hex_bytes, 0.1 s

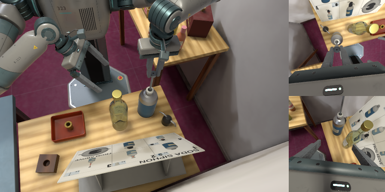R -128 647 451, 57 82 -7, -11 0 -99, 128. L 79 580 428, 0 100 0, -98 0 -21, 25. Base. Camera 922, 7 87 49, 100 -8 0

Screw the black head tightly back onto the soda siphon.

8008008008008008000007FE800906800800800E0F800800800
